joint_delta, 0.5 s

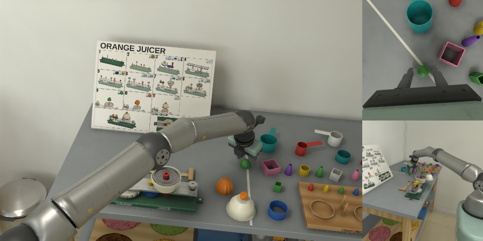R joints 39 73 -14 33 20 55 -14, 643 -540 34, 29 -20 -93, -57 -82 0, 49. Torso joints 532. Base. Camera -473 -351 990, 81 4 -59, 9 -99 5

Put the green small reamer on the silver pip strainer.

R501512502500501488498500
